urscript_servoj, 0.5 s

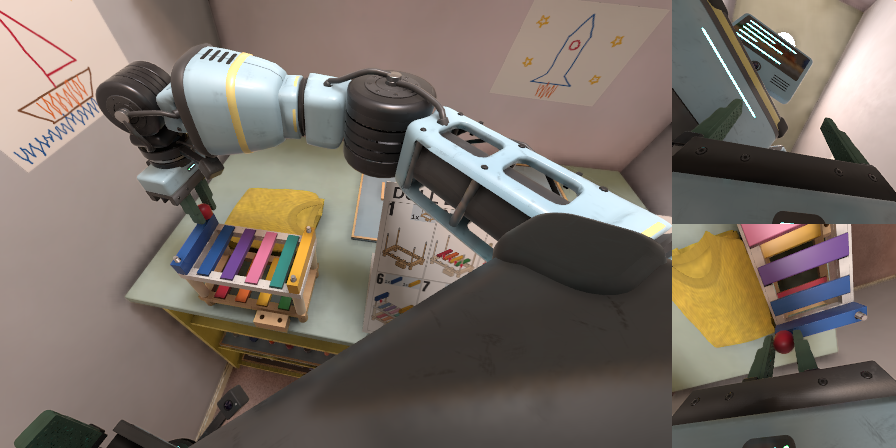R joints 114 2 -89 59 -90 91 -168, 582 4 180, 0 0 -100, -70 71 0, 26. L joints 1 6 -28 126 164 -71 26, 225 92 306, 0 -20 98, 77 63 13, 110. Torso joints 440. Base. Head -30 50. Camera 162 -39 547, 56 -32 -76, -50 -87 0
servoj([1.9815, 0.0430, -1.5481, 1.0302, -1.5734, 1.5927, -2.9310]) # right
rq_move(194) # right
servoj([0.0143, 0.1027, -0.4833, 2.2027, 2.8582, -1.2449, 0.4621]) # left
rq_move(0) # left
set_torso([0.440])
set_base([0.000, 0.000, 0.0000])
set_head([-0.5250, 0.8710])

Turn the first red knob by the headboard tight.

servoj([1.9796, 0.0420, -1.5482, 1.0295, -1.5766, 1.5924, -2.4902]) # right
rq_move(255) # right
set_base([0.000, 0.000, 0.0001])
